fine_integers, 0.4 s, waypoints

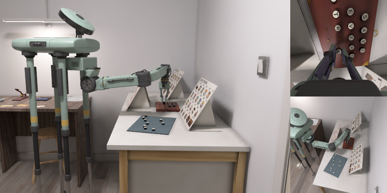R 654 377 69, -1 -1 -100, 99 11 -1, 17. Base. Camera 1022 -1515 462, -26 95 -19, 96 27 1
65353,37666,6916,21000,23341,-248,1651,0,0,0

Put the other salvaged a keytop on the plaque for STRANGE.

65312,40774,6269,19269,24822,32,899,6,-3,0
